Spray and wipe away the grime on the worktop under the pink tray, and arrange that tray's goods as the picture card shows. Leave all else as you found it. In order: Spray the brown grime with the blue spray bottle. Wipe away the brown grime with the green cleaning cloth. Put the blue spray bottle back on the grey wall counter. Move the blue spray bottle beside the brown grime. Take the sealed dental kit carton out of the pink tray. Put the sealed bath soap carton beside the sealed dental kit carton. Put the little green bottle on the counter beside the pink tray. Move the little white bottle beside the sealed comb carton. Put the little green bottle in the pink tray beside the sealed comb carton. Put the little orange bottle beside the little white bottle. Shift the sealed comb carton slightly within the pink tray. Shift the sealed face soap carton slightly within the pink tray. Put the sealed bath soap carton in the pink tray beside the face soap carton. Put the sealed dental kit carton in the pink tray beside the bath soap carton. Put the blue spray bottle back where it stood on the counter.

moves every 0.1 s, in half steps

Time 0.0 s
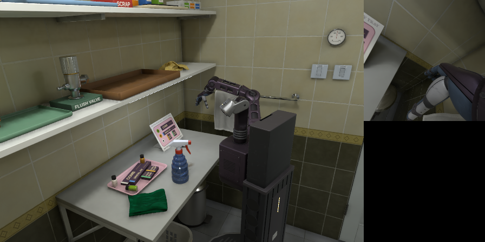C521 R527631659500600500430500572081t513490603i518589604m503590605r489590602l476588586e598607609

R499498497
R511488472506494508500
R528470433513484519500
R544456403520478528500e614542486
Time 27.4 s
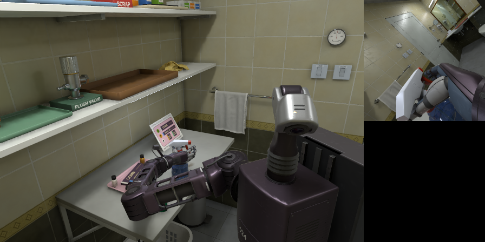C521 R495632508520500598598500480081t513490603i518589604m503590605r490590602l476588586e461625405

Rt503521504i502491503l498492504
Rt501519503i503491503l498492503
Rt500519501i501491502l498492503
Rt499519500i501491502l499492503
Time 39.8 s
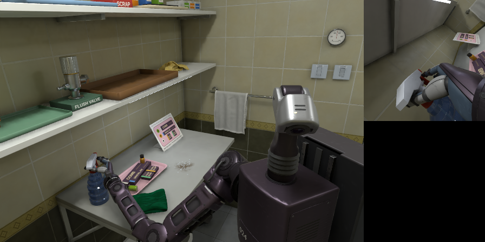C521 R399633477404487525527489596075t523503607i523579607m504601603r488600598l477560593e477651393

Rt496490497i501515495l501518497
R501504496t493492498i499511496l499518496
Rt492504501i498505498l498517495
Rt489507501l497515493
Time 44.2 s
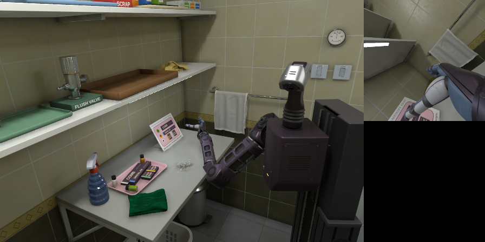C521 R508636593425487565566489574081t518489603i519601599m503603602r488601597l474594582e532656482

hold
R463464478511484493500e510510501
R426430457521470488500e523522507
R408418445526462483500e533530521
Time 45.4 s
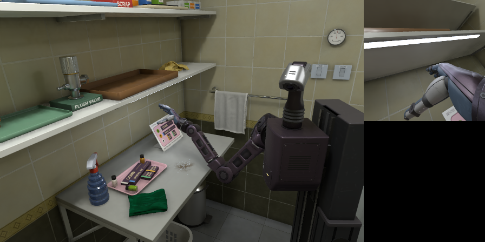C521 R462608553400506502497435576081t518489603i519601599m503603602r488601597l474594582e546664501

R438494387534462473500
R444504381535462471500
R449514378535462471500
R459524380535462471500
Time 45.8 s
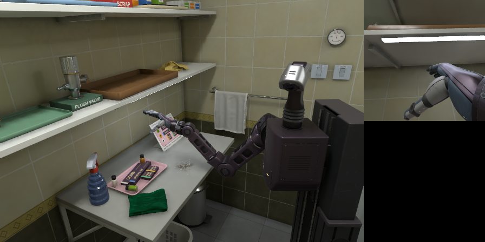C521 R451610529406528481466423555081t518489603i519601599m503603602r488601597l474594582e548662511

R466534378537462470500
R476544379537462470500
R484554379537462470500
R494562382537462470500
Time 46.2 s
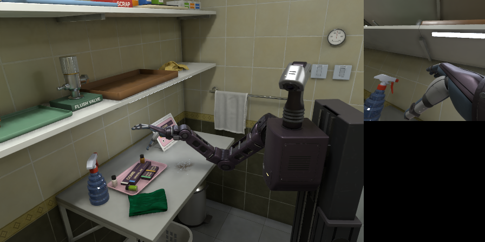C521 R447621504421553469440423522081t518489603i519601599m503603602r488601597l474594582e548658519

R503568387537464470500
R514576393539464471500
R521580397540462469500
R529586404538462468500
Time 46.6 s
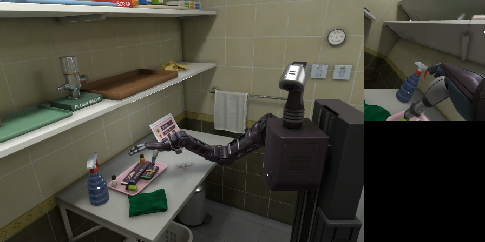C521 R450638483443576470424437486081t518489603i519601599m503603602r488601597l474594582e546655522

R537590411538462468500
R547592419537464470500
R549586432534466473500
R535556457523478482500
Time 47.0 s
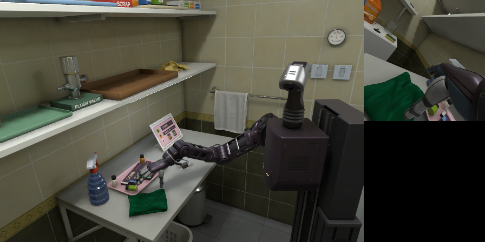C521 R459655469464591479420458457081t518489603i519601599m503603602r488601597l474594582e544653523

hold
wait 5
R501500498
hold
hold
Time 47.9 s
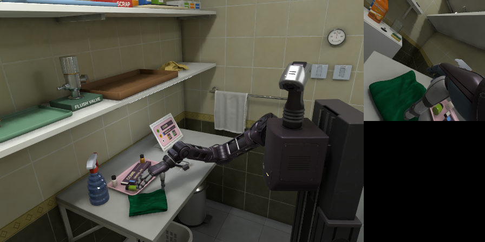C521 R461658468468593481421462452081t518489603i519601599m503603602r488601597l474594582e543652522

hold
Rt504503501i500501499m500501500
Rt525519501i500503498m500505498r500502499
Rt544546490i502512491m500511495r499507496l499502498
Rt541569473i503517486m501517491r498512493l497504497
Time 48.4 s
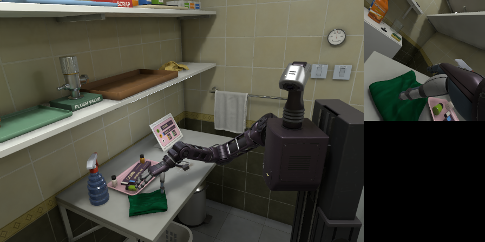C521 R461658468468593481421462452080t552516601i520606595m503611599r488606595l473594581e543652522

Rt511577461i503516485m501517489r498516488l495505495
Rt487559467m500511491l494507493
Rt480534480m500507493r499508492l496505494
Rt490511494m500505495l498504495
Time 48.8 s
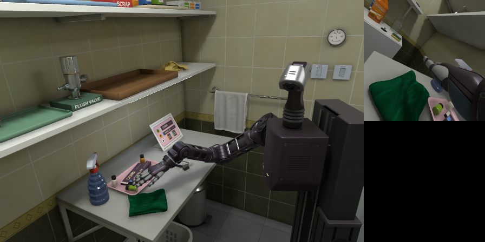C521 R461658468468593481421462452025t553584563i522617586m504626589r486620584l468601575e543652522

Rt493503500i500503496l499502497
R501516498t497501500
R501546498
R501572498
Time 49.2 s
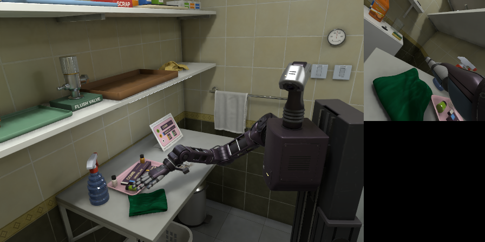C521 R461662468468593481421462452024t547587562i522617585m504629586r485621582l467601575e545654522

R501578498m500500499
R501580498
R501578498m500500499
R503570499m500500501
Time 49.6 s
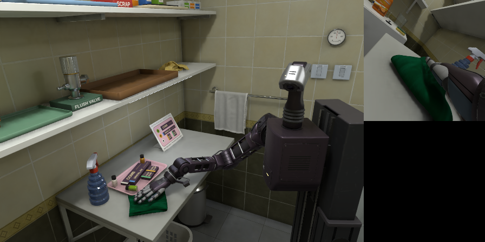C521 R461680468468593481421462452023t547587562i522617585m504629585r485621582l467601575e550659520

R501550498m500500501
R524530497
R563516495i500503497m500500499l500502497
R587510511i501502498m500500499l500502497
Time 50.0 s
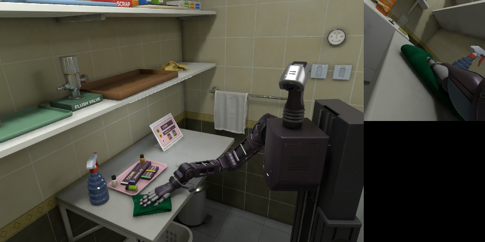C521 R468685467466592480421461452026t547587562i522621581m503630584r485623581l467602573e555662520

R587508543i501502497l500502496
R573508572
R560506587t500500501i501500499r500498502l499502496e566464574
R556506594i500497502m500500499e563452577
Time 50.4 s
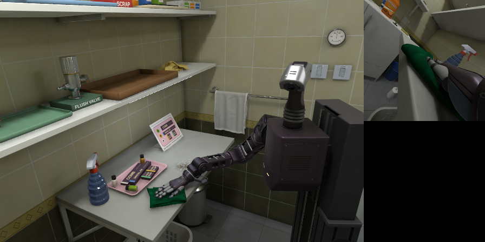C521 R481685480466592480421461452027t547587562i523623578m504630584r486623580l467603572e570659533

R554506593m500500499l499501496e559440576
R556506594i500497503m500500499r499497503l499501496e558426575
R554506593m500499498l499501497e552414572
R554506593i500498503m500500497l500499502e543400569
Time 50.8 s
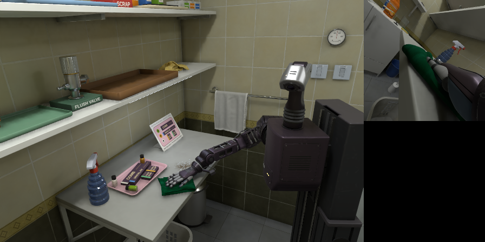C521 R492685501466592480422461452026t547587562i523621579m504631583r485623580l466605568e582645548

R554506593t499500501i499497504m499500497r500497504e527382566
R549504583i499496505m499498500e512380554
R537504567t500500501m499498503e509416532
R527506553t499500500m500498504r500496504l501499502e522464511
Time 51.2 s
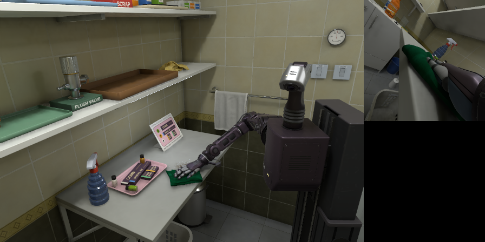C521 R500685515466592480421461452025t547587563i523621580m503630581r485623581l466604571e587623559

R524506543m500499504r500496504
R531506546t497501500m500499502
R545506557t498500501i499496505m500497504
R560506568t498500501m500497504r499496505
